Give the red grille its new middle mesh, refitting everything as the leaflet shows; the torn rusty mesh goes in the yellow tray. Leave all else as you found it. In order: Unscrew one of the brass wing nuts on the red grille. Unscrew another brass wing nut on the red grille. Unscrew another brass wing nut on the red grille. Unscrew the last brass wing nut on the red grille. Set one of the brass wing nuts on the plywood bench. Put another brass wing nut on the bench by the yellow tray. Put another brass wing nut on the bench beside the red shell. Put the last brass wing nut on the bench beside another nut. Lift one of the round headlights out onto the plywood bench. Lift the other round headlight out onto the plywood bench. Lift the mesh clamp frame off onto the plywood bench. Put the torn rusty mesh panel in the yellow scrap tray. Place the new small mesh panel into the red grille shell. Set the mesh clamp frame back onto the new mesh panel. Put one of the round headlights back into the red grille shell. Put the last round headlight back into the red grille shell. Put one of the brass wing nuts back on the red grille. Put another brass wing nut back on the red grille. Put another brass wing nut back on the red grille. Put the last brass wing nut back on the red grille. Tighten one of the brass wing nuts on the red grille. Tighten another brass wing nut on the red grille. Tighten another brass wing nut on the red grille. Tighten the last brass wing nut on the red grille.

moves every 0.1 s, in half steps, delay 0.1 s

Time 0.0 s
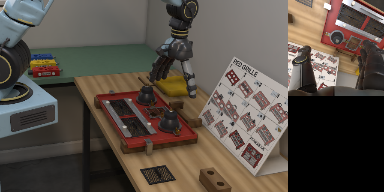C524 R533637585499600500439499579152t500408676i530590678m500590678r470590678e458495535

hold
Ri500503499r500503499
Ri500513494r500513494
Ri500520490r500520490
Ri500528483r500528483
Ri500521485r500521485
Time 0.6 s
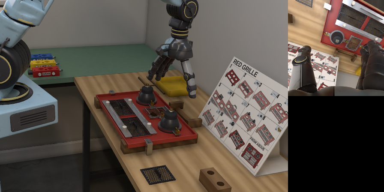C524 R533637585499600500439499579152t500408676i530606671m500590678r470606671e458495535

Ri500511491r500511491
Ri500505496r500505496
hold
Ri500507494r500507494
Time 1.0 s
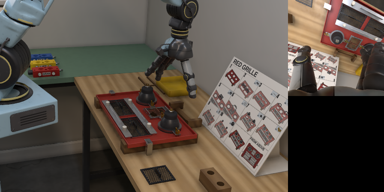C524 R533637585499600500439499579152t500407676i530619662m500590678r470619662e458495535

R494500509500506500500t500504500m500497500
R487502524500516500500t500507500m500493500
R478502540498526500500t500510500m500490500
R469504553498534500500t500510499m500490499
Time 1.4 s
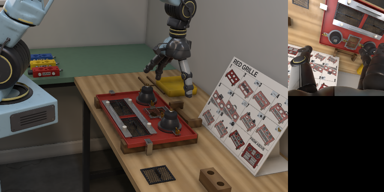C524 R531638588499600500446499584148t500413676i530624657m500584679r470625657e457495536

R466504558498538500500t500510499m500490499
R466504560500538500500t500508500m500490500
R465504560500540500500t500507500m500490500
R464504560498540500500t500506500m500495500
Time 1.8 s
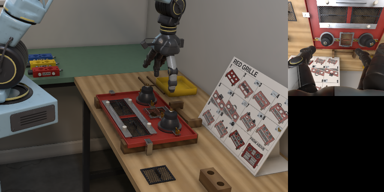C524 R523639601499600499472501596124t500424676i530625657m500571678r470625657e455494544

R464504560498538500500t500507500m500496500
R466504560500538500500t500500501i500499500m500493501r500499500
R466504558500540502500t500511502i500497503m500474500r500497503
R466504560500540502500t500499500i500501499m500500499r500501499
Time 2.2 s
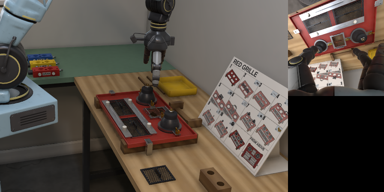C524 R515640614499600498502502600111t500429677i530623658m500563679r470623658e453494553

R466504560500538500500t500502499m500507500
R464504560500538500500t500502498i500501499m500511499r500501499
R464506560498540500500t500501499i500502498m500505500r500502498
R466506560498540500500
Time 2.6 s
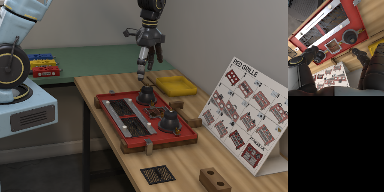C524 R506641627498600497533503594107t500433676i530623658m500563678r470623658e450495561

R466504560500538500500m500502500
R466504560500538500500
R465504560500540500500
R466504560500538500500
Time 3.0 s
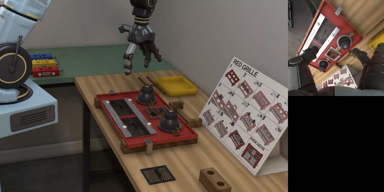C524 R498642640497600497560504580109t500433676i530623659m500565678r470623659e448497570

R469504551500532500500
R476504538500526502500
R487502524500516500500
R496500509500506500500
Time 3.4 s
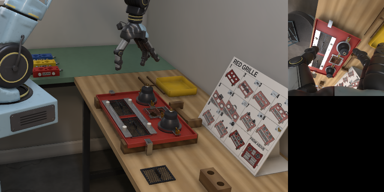C524 R492643650496600497577505564110t500433676i530623659m500565678r470623659e446499577

hold
hold
R498504498
R497524495
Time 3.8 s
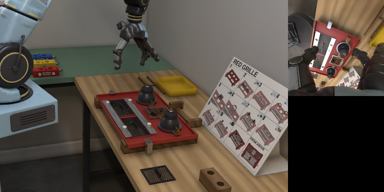C524 R492643650496600497577505563110t500433676i530623659m500565678r470623659e446499578

R496548491
R492568488500498500500
R491576486
R491578486
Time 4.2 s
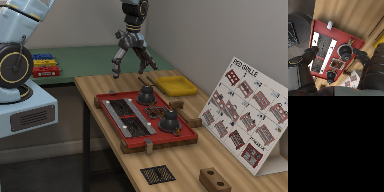C524 R490654648496600496577506564110t500432676i530623659m500566678r470623659e448502581

R492574488502498498500
R494562491
R499548496
R500536498500500500500
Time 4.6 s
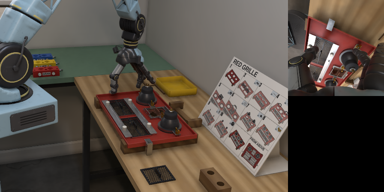C524 R489669646496600497576505565110t500432676i530623659m500566678r470623659e454508587

R500528500
R500514500
hold
hold
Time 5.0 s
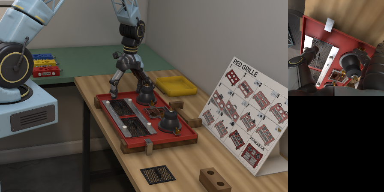C524 R489674646496600497576505565110t500432676i530623659m500566678r470623659e456511590

R515498495
R530498494
R534498494
R531500500
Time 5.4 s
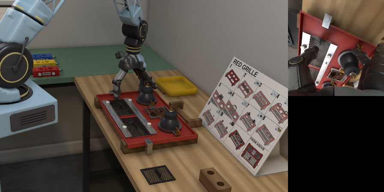C524 R493674645496600497576505565106t500432676i530623659m500561678r470623659e457511589

R523500509m500506500
R515500515
R506500520m500507499
R495500524m500507499
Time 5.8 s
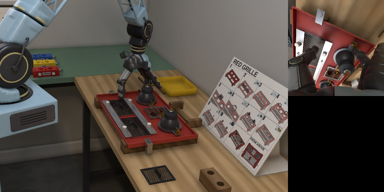C524 R497674647496600497576505564107t500432676i530623659m500563679r470623659e460513590

R483498523
R475498522m500505499
R468500516
R467500510m500499500
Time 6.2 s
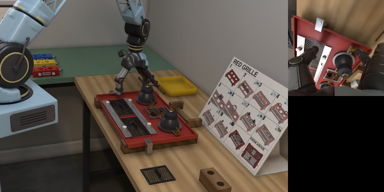C524 R494674651496600497577505564116t500433676i530623659m500572677r470623659e458513592

R469500500m500495501
R475500491m500493501
R487500483m500491501
R498498479m500490501
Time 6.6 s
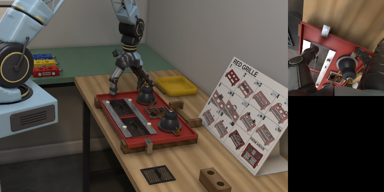C524 R488674651496600497576505564116t500433676i530623659m500572677r470623659e455512593

R509500475m500490501
R517500475m500491501
R527500479m500493501
R531500486m500497501
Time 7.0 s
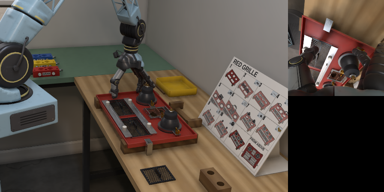C524 R490674646496600497576505565106t500432676i530623659m500562678r470623659e456511590

R532500494
R528500504m500504500
R520500512m500507500
R511500518m500509500
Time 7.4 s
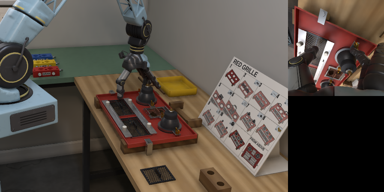C524 R496674646496600497576505565102t500432676i530623659m500557679r470623659e459512589

R498500522m500510499
R487500522m500510499
R479500522m500510499
R469500522m500507499
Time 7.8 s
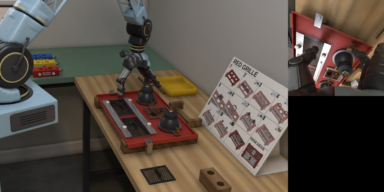C524 R496674650496600497577505564110t500432676i530623659m500566678r470623659e459513591

R465500513
R467500504m500498500
R475500495m500495501
R482500486m500492501
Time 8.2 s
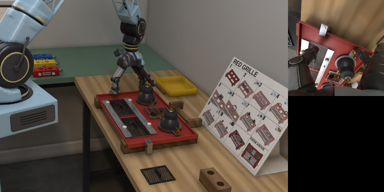C524 R490674652496600497577505564118t500433676i530623659m500574677r470623659e456512593

R494500480m500491501e505494487
R503500476m500489501e509496484
R515500476m500489501
R525500476m500490501
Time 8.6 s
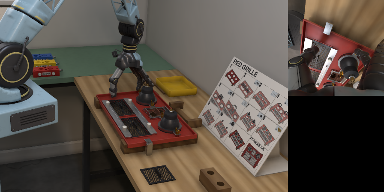C524 R489674648496600497575505565113t500432676i530623659m500569677r470623659e456511591

R532500482m500493501
R533500486
R529500500m500502501
R525502507m500505500
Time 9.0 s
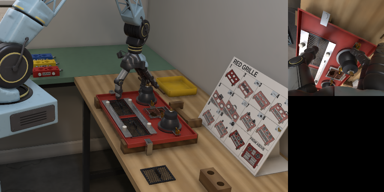C524 R495673645496600497576505565101t500432676i530623659m500557678r470623659e459511588

R515500515m500508500
R504500521m500509500
R491500523m500510499
R483500523m500511499
